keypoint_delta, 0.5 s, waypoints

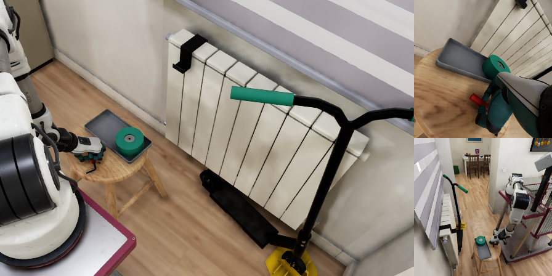R -278 1086 667, 2 100 -8, 89 1 45, 4, tips 18 32 107, 18 58 108, 6 44 68, -10 40 61. Camera 1537, 9 80 59, 99 -12 0

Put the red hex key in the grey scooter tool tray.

R501471505504499502495499499t500506496i502492496m500500496r500501496
